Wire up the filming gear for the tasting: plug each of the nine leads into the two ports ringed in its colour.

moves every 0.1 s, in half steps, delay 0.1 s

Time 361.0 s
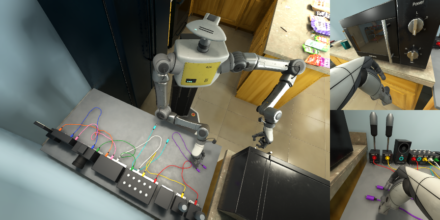C562 R577794304535586465429500429009t517533622i518569623m507547580r489543571e507773389 L670768330464593487468500595011t517468623i518430624m507453581r489457571e717691435

R513516487500496500500
R529532472500492500500
R531534470500490500500
R524532475500492500500
R514530485500494500500
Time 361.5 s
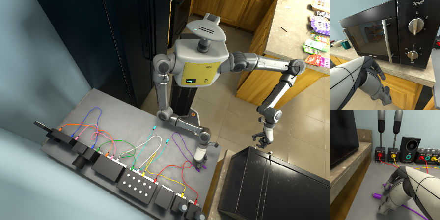C562 R583802297537587467434500425009t517533622i518569623m507547580r489543571e511771385 L670769330464593488468500595011t517468623i518430624m507453581r489457571e717691435

R508526493
R502522498
R500518500
R498510502
hold
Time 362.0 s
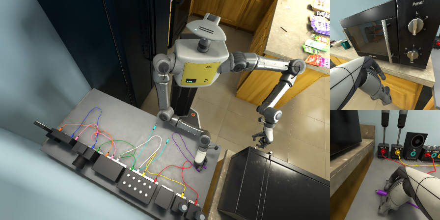C562 R584808296537587468435500424009t517533622i518569623m507547580r489543571e512771385 L670769330464593488468500595011t517468623i518430624m507453581r489457571e718691435

hold
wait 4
R498498502498500498500t500502500i500497500
Rt501504500i501495500e493498494
hold
Rt501504500i501495500
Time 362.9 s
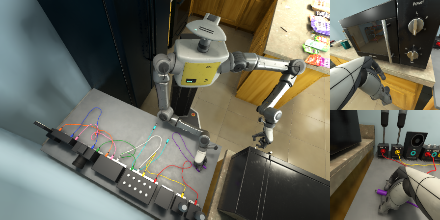C562 R584808296538586467435500424005t517535622i519566624m507547580r489543571e511771385 L670769330464593488468500595011t517468623i518430624m507453581r489457571e718691435

Rt500504501i500495500
Rt500499501i499500500
Rt501514495i502486492m500500498r500500499
Rt503529485i506473481m500500496r500500497
R498498502t506539476i509465471
